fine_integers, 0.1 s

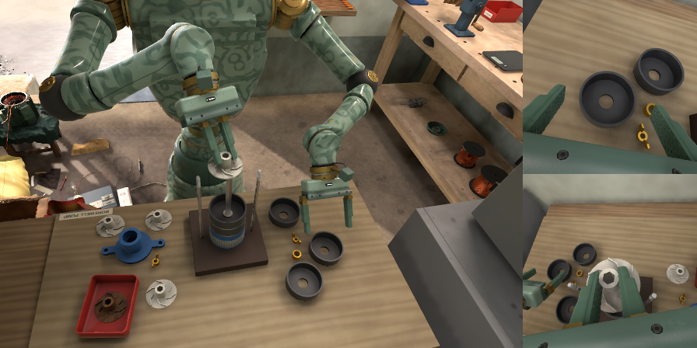R 557 -13 328, 67 22 -71, 30 -95 -1, 21. L 608 245 94, 71 0 -70, 0 -100 0, 102. Base. Camera 998 -91 782, -63 22 -74, 23 97 10
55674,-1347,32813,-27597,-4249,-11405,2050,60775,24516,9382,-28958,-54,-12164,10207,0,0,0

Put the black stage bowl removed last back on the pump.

55277,-401,32659,-27554,-4366,-11378,0,60756,24461,9387,-28960,-44,-12163,10207,-6,1,-2
